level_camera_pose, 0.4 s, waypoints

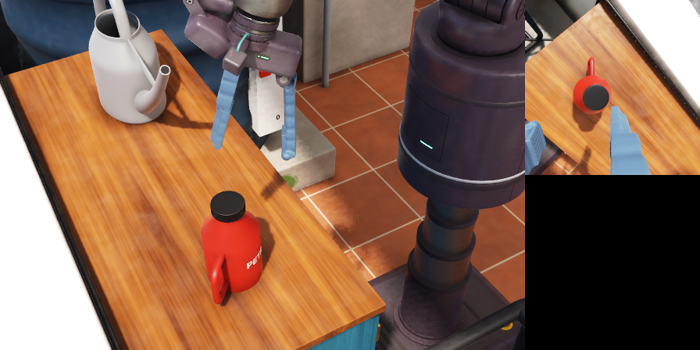R -83 654 779, -29 95 -11, -96 -28 9, 90. Camera 949, -3 69 73, 100 4 0
R479664445471595489404472509090

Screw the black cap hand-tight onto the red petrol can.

done
